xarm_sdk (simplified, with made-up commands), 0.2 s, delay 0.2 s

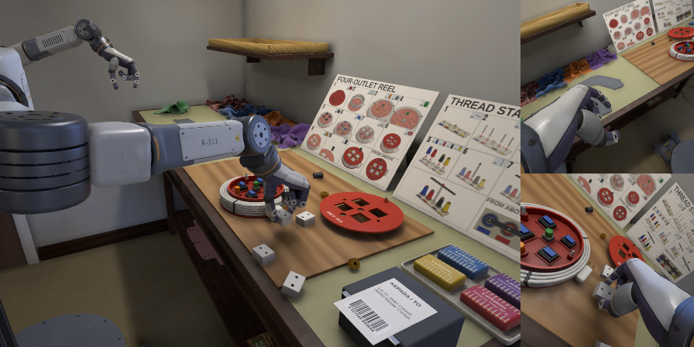R 548 -440 853, 0 0 -100, 100 6 0, 13, tips 15 27 124, 16 65 125, 7 44 68, -9 40 60, -21 40 55. L 422 359 1030, -10 -36 -93, -97 23 2, 27, tips 15 -14 124, 21 -77 125, 6 -34 76, -9 -32 67, -20 -34 61. Base. Camera 162 -966 1225, 49 78 -39, 85 -53 0
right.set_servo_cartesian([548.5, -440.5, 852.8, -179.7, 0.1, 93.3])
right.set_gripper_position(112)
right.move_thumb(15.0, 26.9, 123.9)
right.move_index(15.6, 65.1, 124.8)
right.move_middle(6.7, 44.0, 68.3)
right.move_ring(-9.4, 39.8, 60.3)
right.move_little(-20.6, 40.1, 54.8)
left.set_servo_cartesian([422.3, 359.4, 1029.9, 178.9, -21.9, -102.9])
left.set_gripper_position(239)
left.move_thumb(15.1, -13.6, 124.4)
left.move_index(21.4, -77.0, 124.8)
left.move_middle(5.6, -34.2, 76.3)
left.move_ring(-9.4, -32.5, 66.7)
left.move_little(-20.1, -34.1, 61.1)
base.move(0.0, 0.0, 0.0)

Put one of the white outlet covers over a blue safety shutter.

right.set_servo_cartesian([574.3, -377.9, 894.9, -180.1, 0.1, 89.0])
right.set_gripper_position(0)
right.move_thumb(16.5, 46.4, 118.0)
right.move_index(18.2, 47.5, 118.7)
right.move_middle(6.7, 44.0, 64.1)
right.move_ring(-9.4, 40.2, 57.5)
right.move_little(-20.8, 40.4, 51.9)
left.set_servo_cartesian([422.1, 359.6, 1029.8, 178.9, -22.0, -102.9])
left.set_gripper_position(238)
left.move_thumb(15.3, -13.6, 124.4)
left.move_index(21.4, -76.8, 124.8)
left.move_middle(5.6, -33.9, 76.5)
left.move_ring(-8.9, -32.3, 67.2)
left.move_little(-18.8, -33.8, 61.7)
